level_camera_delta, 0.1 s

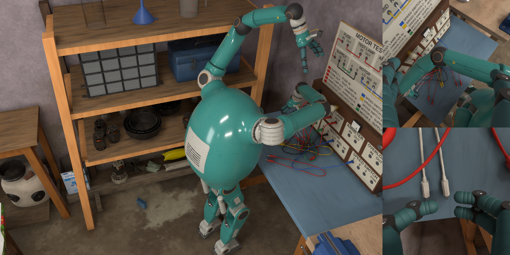R 600 1296 1603, -12 98 18, -96 -7 -26, 20, tips 0 -19 130, 12 18 131, -12 18 131. L 531 737 1279, 47 85 -24, -60 11 -79, 126, tips 0 75 145, 12 -74 147, -12 -74 147. Base. Camera 1350, 0 66 75, 100 0 0

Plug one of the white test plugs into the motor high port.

R498513499500493500500t500500500i500500500m500500500 L500500500 B500500500
